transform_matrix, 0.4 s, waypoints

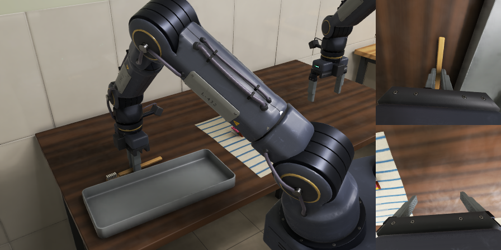R 461 -278 83, 0 0 -100, 0 -100 0, 110. L 492 387 13, 0 0 -100, -99 -11 0, 12. Base. Camera -273 611 603, 77 -39 -51, -47 -88 -3
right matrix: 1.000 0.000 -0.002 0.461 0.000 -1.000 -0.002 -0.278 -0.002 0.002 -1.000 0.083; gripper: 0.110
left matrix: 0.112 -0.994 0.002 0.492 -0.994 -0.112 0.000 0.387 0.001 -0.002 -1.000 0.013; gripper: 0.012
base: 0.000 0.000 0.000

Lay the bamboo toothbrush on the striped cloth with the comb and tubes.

right matrix: 1.000 0.000 -0.001 0.461 0.000 -1.000 -0.001 -0.279 -0.001 0.001 -1.000 0.083
left matrix: 0.116 -0.993 0.000 0.492 -0.993 -0.116 0.001 0.387 -0.001 0.000 -1.000 0.027; gripper: 0.007
